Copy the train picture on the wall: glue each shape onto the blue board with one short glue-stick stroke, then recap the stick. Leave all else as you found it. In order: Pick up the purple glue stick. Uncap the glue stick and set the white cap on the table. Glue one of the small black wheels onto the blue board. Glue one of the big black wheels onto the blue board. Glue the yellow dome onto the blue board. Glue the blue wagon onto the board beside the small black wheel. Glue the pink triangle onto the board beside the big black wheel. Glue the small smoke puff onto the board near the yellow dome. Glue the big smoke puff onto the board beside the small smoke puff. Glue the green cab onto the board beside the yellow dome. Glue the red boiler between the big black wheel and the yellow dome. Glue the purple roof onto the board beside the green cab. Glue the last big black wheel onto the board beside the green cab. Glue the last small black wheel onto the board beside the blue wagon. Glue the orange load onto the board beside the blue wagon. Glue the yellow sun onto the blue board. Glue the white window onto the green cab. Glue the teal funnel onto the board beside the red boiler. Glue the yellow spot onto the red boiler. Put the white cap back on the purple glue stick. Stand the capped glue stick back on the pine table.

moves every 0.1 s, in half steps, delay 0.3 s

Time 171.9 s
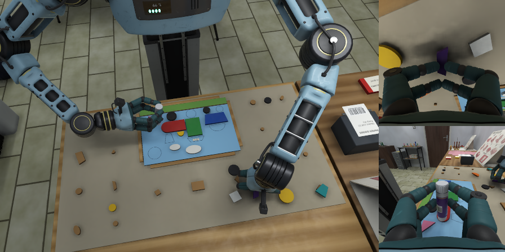C560 R472674366593518532532500405017t518484631i519517630m481517631r481484630e372627394 L547698315503598518401500514006t519511608i519489608m481493608r481507608e576612367

L412478591498580502500
L412490593500580502500e489490490
L410498595500582500500i500502499m500501499r500498499e475494482
L409502599502584498500t500498499m500502499
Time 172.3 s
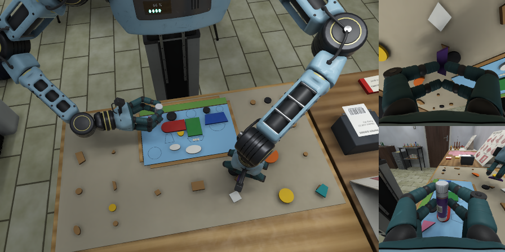C560 R472674366593518532532500405017t518484631i519517630m481517631r481484630e372627394 L536690326508599513412501547006t519511608i519489608m481493608r481507608e582607368

L409510597503584496500
L414520589503580496500i500503499
L429526576503566496500
L446526558505550497500
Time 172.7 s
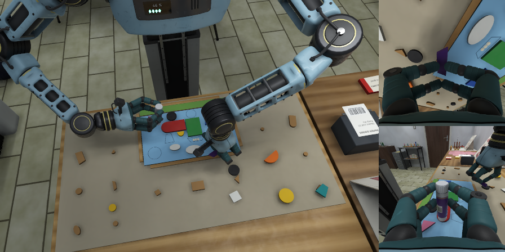C560 R472674366593518532532500405017t518484631i519517630m481517631r481484630e372627394 L520690342514599508445501584006t519511608i519489608m481493608r481507608e579606366

L470518536502530498500
Lt500499500i500502498m500501500
hold
hold
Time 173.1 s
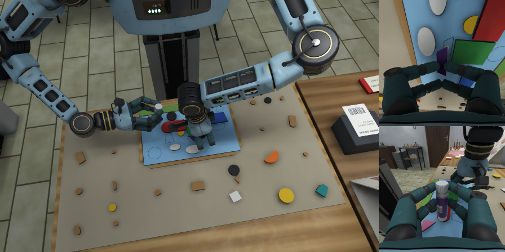C560 R472674366593518532532500405017t518484631i519517630m481517631r481484630e372627394 L508694355519598503481501598006t519511608i519489609m481494608r481507608e568609362

hold
L500498502
hold
hold
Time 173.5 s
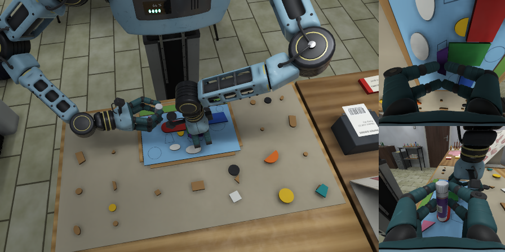C560 R472674366593518532532500405017t518484631i519517630m481517631r481484630e372627394 L507695356519598503485500599006t519511609i519489608m481493608r481507608e566610361

L502500502
hold
hold
R502500502
R504500503 L504500503
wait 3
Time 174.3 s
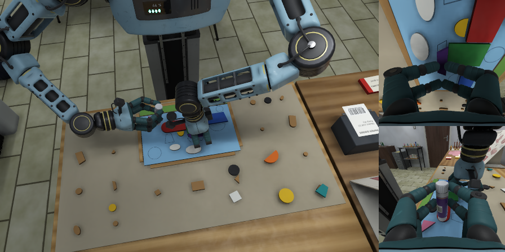C560 R472674366593518532532500405017t518484631i519517630m481517631r481484630e372627394 L507695356519598503484500599006t519511609i519489608m481493608r481507608e566610361

hold
L502510502500498500500
L500520500
L500526500
L500524502
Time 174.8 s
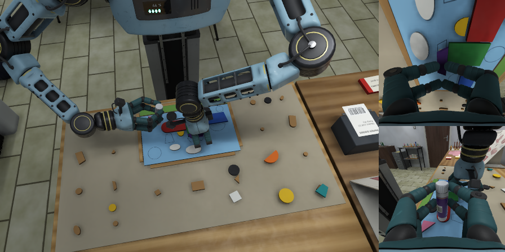C560 R472674366593518532532500405017t518484631i519517630m481517631r481484630e372627394 L507695356519598503484500599006t519511609i519489608m481493608r481507608e566610361

L502518502
L504514503
L502510502
L502510502
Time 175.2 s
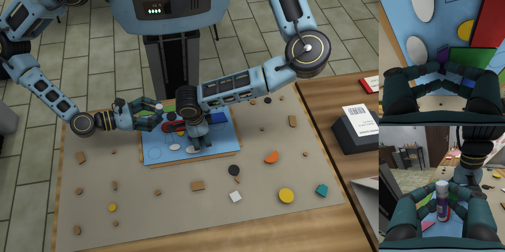C560 R472674366593518532532500405017t518484631i519517630m481517631r481484630e372627394 L507700356519598503484500599006t519511609i519489608m481493608r481507608e565612362

hold
hold
hold
L502504502i500501500m500501500r500499500
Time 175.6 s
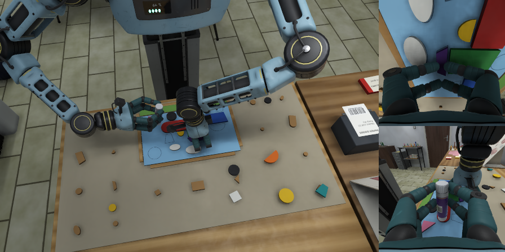C560 R472674366593518532532500405017t518484631i519517630m481517631r481484630e372627394 L507701356519598503484500599006t519511608i519488608m481493608r481507608e565613362

L502502502i500500501m500500501r500499500
L502500502t500502500i500498500m500498500r500502500
R503498505 L502496500t500501500i500499500m500499500r500501500
R518498513 L502486500t500504500i500497499m500497499r500503499
R541498525 L507472497500494500500t500505501i500495500m500495500r500505500
R574496541 L523456483500478502500t500512501i500488501m500484500r500516500
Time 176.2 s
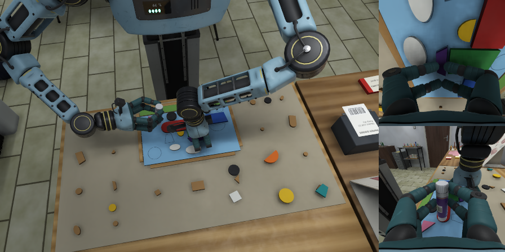C560 R472674366593518532532500405017t518484631i519517630m481517631r481484630e372627394 L507701356518598503484500599006t519510607i519488608m481493609r481507609e565613362

R599498553 L547446463500458502500t500510501i500490501m500485501r500515501
R612502561 L573452439500432502500t500508501i500493501
R610508559e550550494 L592468420502414502500
R591512549500500500500 L599496413502404500500
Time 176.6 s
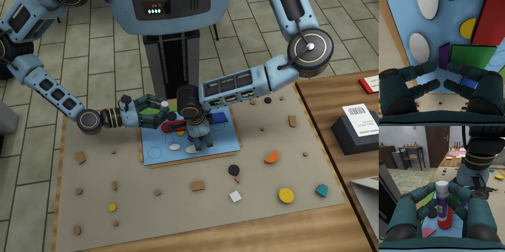C560 R478674369593518532532500405017t518484631i519517630m481517631r481484630e373630394 L508697355518598504479500598017t519517608i519483608m481487609r481513608e567611362

R569514538 L597516417502408498500
R539510525 L580530432502424498500
L559532451500444498500
L535522473500466498500
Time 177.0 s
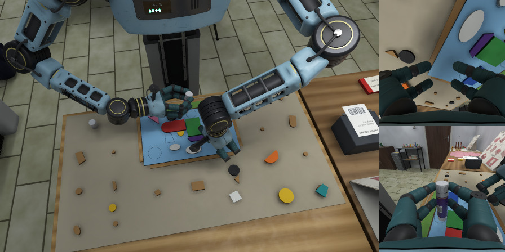C560 R497675379593517532532500405017t518484631i519517630m481517631r481484630e382639394 L522691342513598512437499578032t519524609i519476609m481476609r481524609e578607366

hold
L502502498
hold
hold
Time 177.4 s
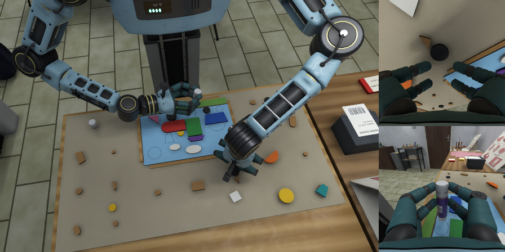C560 R502676382593517532532500405017t518484631i519517630m481517631r481484630e385641394 L534696332508598518412498548032t519525609i519476609m481476609r481524609e581609369

hold
hold
Rt501522489r500536476 L500498502
R500500502 L498496502
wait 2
R500500502
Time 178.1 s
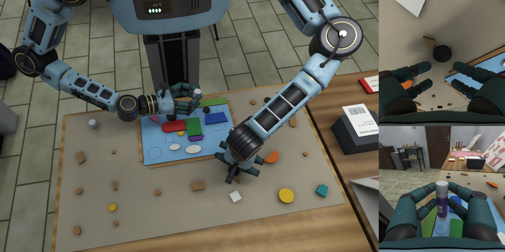C560 R502676382593518532532500405017t518484631i519517630m481517631r481484630e385641394 L534696332508598518411499546032t519525609i519476609m481476609r481524609e581609369

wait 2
R500512502 L498512500498502500500
R500526502 L498522500496502497500
R500534502 L498530500
R500534502 L500528502
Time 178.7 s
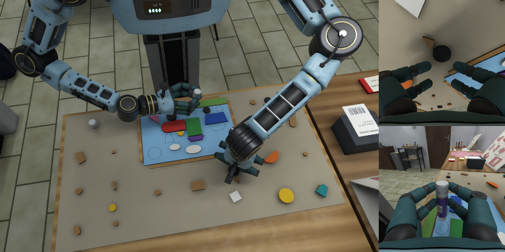C560 R502677382593517532532500405017t519484631i519517630m481517631r481484630e385641394 L534696331508598518411499546032t519525609i519476609m481476609r481524609e581609368

R500530502 L500522502
R498522502 L502516502t500495500i500505500m500505500r500495500
R490512500
R480504499 Lt500495500i500505500m500505500r500495500
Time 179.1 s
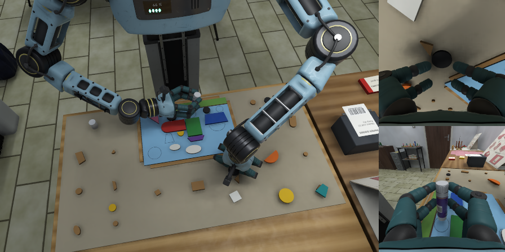C560 R502682382593517532533500405017t519484631i519517630m481517631r481484630e387643395 L534700331509598517412500547032t519525609i519476609m481476609r481525609e579611368

R472504497 L500500502t500501500i500499500m500505500r500495500
R470502495 Lm500505500r500495500
R478494496 Lm500505500r500495500
R488484500 Lm500505500r500495500
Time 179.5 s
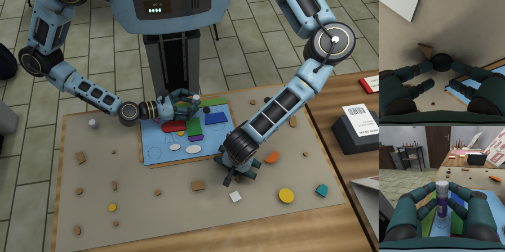C560 R500684382593517532533500405017t519484631i519517630m481517631r481484630e387643396 L534702331509598516412501547026t519521609i519478609m481480609r481520609e578612368

R496474501 Lm500505500r500495500
R494470501 Lm500505500r500495500
R472468497 Lm500505500r500495500
R446466493 Lm500505500r500495500
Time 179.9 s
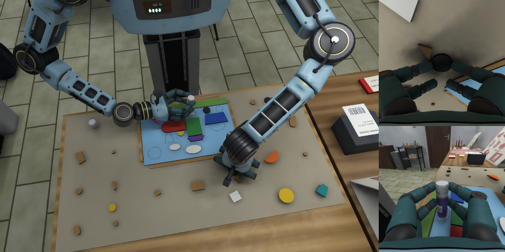C560 R496683381593517532532500405017t519484630i519517630m481517631r481484630e384641396 L534702331509598516412501547028t519522609i519478609m481485609r481515609e578612368

R415470488 Lm500505500r500495500
R399476486e441430502 Lm500505500r500495500
R407484487 Lt500498499i500502499m500501498r500499499
R429488490 Li500504498m500502497r500499497
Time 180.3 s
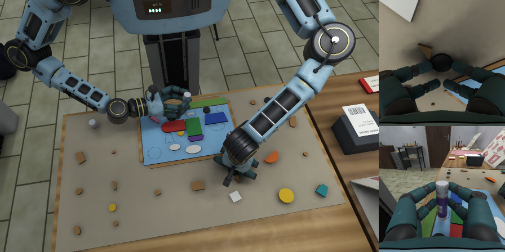C560 R492678380593518532532500405017t519484630i519517630m481517631r481484630e380637396 L534702331509598516412501547029t519523609i519478609m481491609r481509609e578612368

R460492496 L502498502t500498499r500499497
Lt500498499i500504499r500498498
L502498502m500502499
L500496502
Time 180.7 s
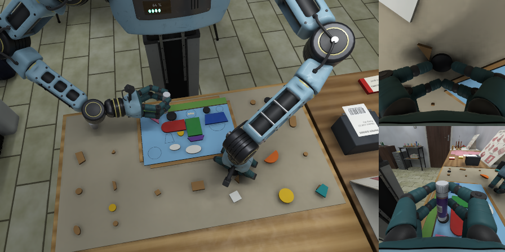C560 R476674377593518532532500405017t519484630i519517630m481517631r481484630e370625397 L534702331509598516412501547027t519522609i519478608m481493609r481507609e578612368

hold
R500500502 L500494502t500498500
L500482502
L499468508
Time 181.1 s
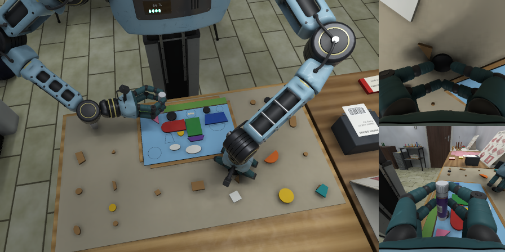C560 R474674377593518532532500405017t519484630i519517630m481517631r481484630e369624397 L534702331509598516412501547024t519521608i519480608m481494608r481507608e579612368

L486452526500498500500m500503499r500498499
L469444552500496500500i500503499
L450450583500494500500r500497499
L434462607500494500500
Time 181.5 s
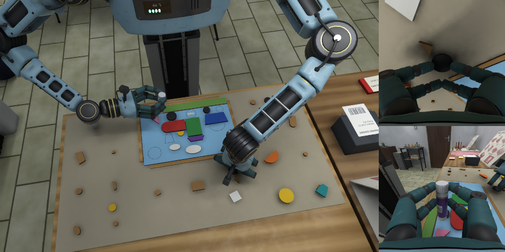C560 R474674377593517532532500405017t519484630i519517630m481517631r481484630e369624397 L534699331509598516412501547024t519520609i519480608m481494608r481507608e580611368

L428480620502494500500
L425490622502492500500
L425498624502492500500
L423502623502492500500
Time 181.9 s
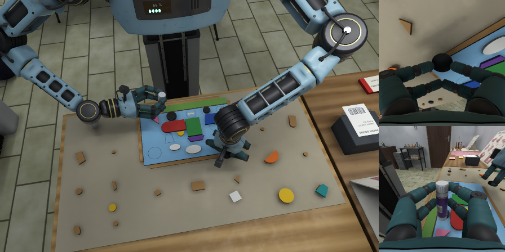C560 R474674377593517532533500405017t519484630i519517630m481517631r481484630e369624397 L526691343509598515410501544024t519520609i519480609m481494609r481507608e583608369

L425510624502492500500
L428520616502492502500
L441526598502494502500
L455526576502496502500
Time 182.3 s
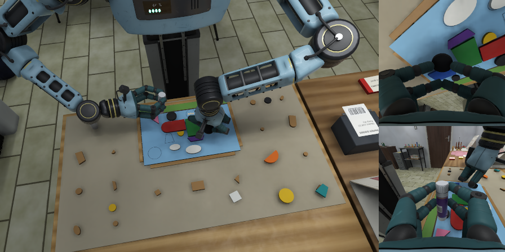C560 R474674377593517532532500405017t519484630i519517630m481517631r481484630e369624397 L512690365509598516409501540024t519520609i519480609m481494609r481507608e579612368

L474518546
hold
hold
hold
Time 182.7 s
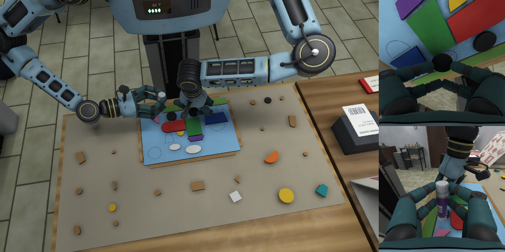C560 R474674377593517532532500405017t519484630i519517630m481517631r481484630e369624397 L501694382508598517407501537024t519520609i519480609m481494609r481507608e571620367

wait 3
L502500502
hold
hold
L502510500498498500500
L504520501496498501500
L502524502
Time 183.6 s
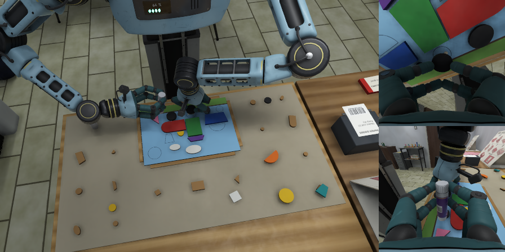C560 R474674377593517532532500405017t519484630i519517630m481517631r481484630e369624397 L500695385507598518407500536024t519520609i519480609m481494609r481507608e569621368

L502522502
L502518502
L502514500
L502512500
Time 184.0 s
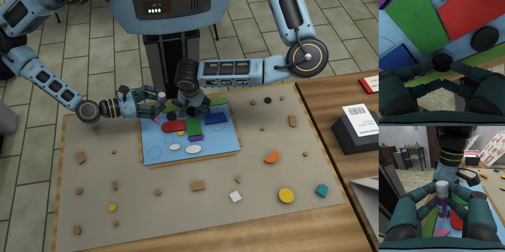C560 R474674377593517532532500405017t519484630i519517630m481517631r481484630e369624397 L500698385506599516407500536024t519520609i519480609m481494609r481507608e569622368

L500510502
hold
hold
L502504502
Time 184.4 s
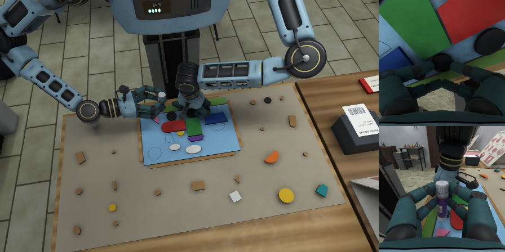C560 R474674377593517532532500405017t519484630i519517630m481517631r481484630e369624397 L500701385506599516407500536024t519520609i519480608m481494609r481507608e569623369

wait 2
L502502502t500499500i500502499m500501499r500499499
L502500502t500499500i500500501m500501500r500501500
L502498502t500502500i500498500m500498500r500502500
Rt500522490r500536475 L502496502t500504501i500496501m500496500r500504500
L502488502t500506502i500494502m500487500r500512500e499488494
L508476503t500504501i500496501m500484500r500515500
L529458507500498500500t500500499i500499500
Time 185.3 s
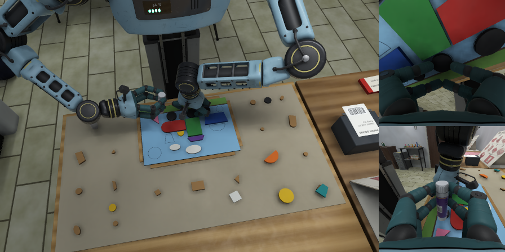C560 R474674377593517532532500405017t519484630i519517630m481517631r481484630e369624397 L500701385506599516407500536025t519521608i519479608m481493609r481508609e569624369

R506500503 L557446513500496500500t500498499r500507500
R525498506 L588452518500494500500
R553496511 L612466522502492500500t500496500i500504500m500502500r500498500
R592496517 L629480519502492498500t500499500i500503499m500504499r500497499
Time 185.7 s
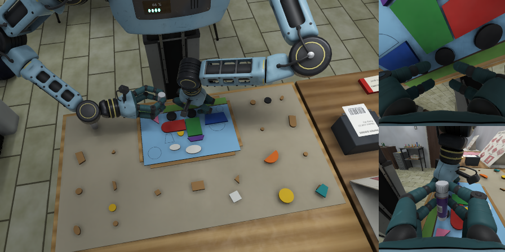C560 R473674377593517532532500405017t519484631i519517630m481517631r481484630e370624397 L503696385506599516406500535033t519525609i519475609m481479609r481522609e571621368

R624496522 L634490512502490498500t500498500i500503500m500502500r500498500
R646496526500500500500 L634496498502490498500t500498499i500503499m500503499r500497499
R656498527 L633500489502490498500t500500501i500500501m500500501r500500501
R656502527e604576460 L639502492502492498500t500500501i500501500
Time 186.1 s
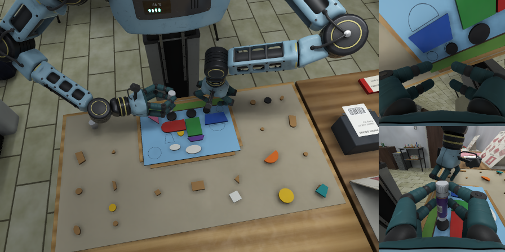C560 R484674379593517532533500405017t519484631i519517630m481517631r481484630e373629397 L522690388505599516405499531027t519522609i519478609m481479609r481521609e589613376

R648508526 L645504505502492498500t500500501
R622512522 L644514534500492498500
R590514519 L636526561500490498500
R551510512 L606532570
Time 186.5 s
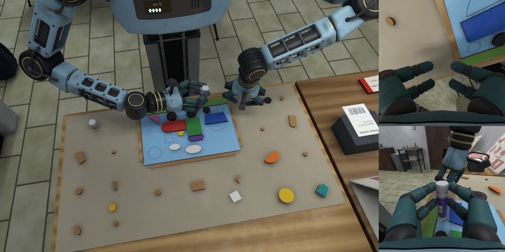C560 R512674383593517533533500406017t519484631i519517630m481517631r481484630e389644392 L546690387504598518403499525025t519521609i519479609m481480609r481520609e607603396

L571530562501494496500
L534520540
hold
hold
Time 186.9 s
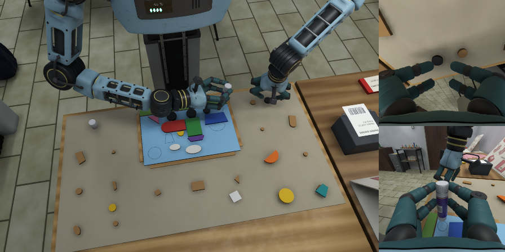C560 R527676387593517532533500406017t519484631i519517630m481517631r481484630e403651389 L568694396502598518402499520024t519521609i519480609m481480610r481521609e613596425

hold
hold
hold
hold
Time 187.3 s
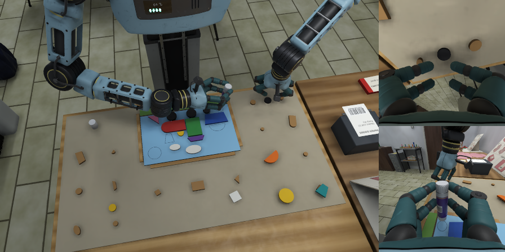C560 R527676386593517532533500405017t519484631i519517630m481517631r481484630e403651389 L571696400503598518402500519024t519521609i519480609m481480610r481521609e613595430

hold
hold
R496500499 L496498499
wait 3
R497512504 L494510501500504500500
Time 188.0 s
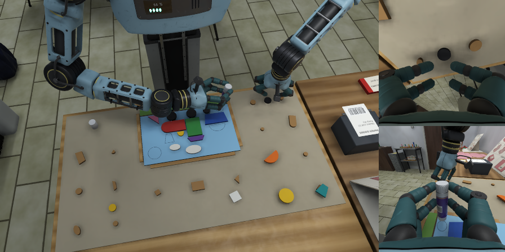C560 R527677386593517532533500405017t519484631i519517630m481517631r481484630e403651389 L571696399504598518402500519024t519521609i519480609m481480610r481521609e613595430

R497524504 L490520500500506500500
R498534502 L490526500
R496536501 L494526499
R496530501 L498522502
R496522501 L498514502t500495500i500505501m500506500r500495500
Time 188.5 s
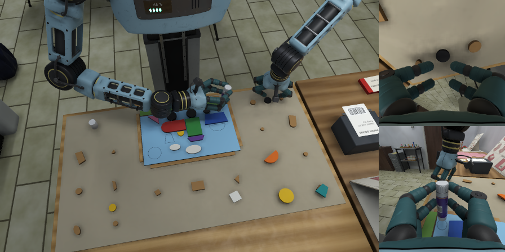C560 R527678386593517532533500405017t519484631i519517630m481517631r481484630e404652389 L570698399504598519402500521024t519521609i519480609m481480610r481521609e613596428

R486512500 L498506502
R476504498 Lt500495499i500505500r500495499
R476492498 Lt500500499i500500499m500506500r500495500
R484482499 Lm500506500r500495500
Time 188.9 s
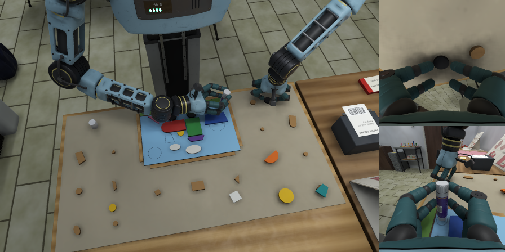C560 R526684386593517532533500405017t519484631i519517630m481517631r481484630e405653392 L569702399504598519402500522023t519520609i519480609m481480610r481520609e613598424

R490472500 Lt500501500r500495500
R488468500 Lm500506499r500495500
R460466496 Li500500501m500506500r500495500
R429466490 Lr500495500
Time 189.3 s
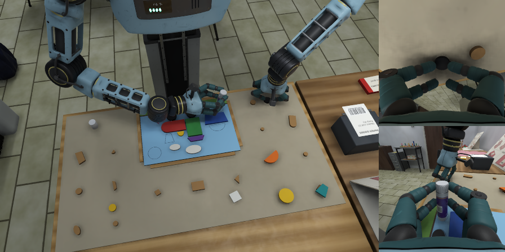C560 R523683386593517532533500405017t519484631i519517630m481517631r481484630e403652392 L569702399504598518402500522017t519517608i519483609m481488610r481514609e613598423

R395472485 Lm500504500r500495500
R379478484e408442515 Li500501499m500501499r500499499
R389484486 Lt500498499i500503498m500503497r500498497
R415488488
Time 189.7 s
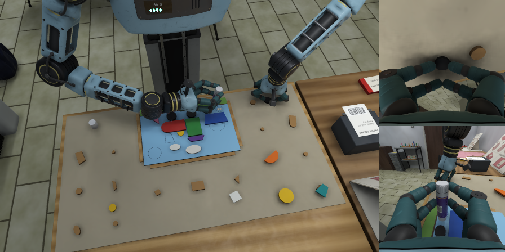C560 R517677385593518532532500405017t519484631i519517630m481517631r481484630e396648391 L569702399504598518402500522018t519517608i519483609m481494609r481508609e613598423

R450494494 Li500503499r500497498
L500498502t500499500r500498499
Lm500502499
L500496500
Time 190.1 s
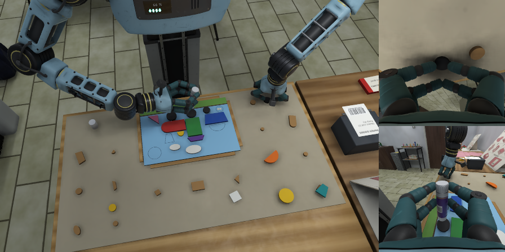C560 R498674382593518532532500405017t519484631i519517630m481517631r481484630e382639394 L569702399504598518402500522015t519516608i519484608m481495609r481508608e613598424

L500496500
L500494500
L498484502
L495470495
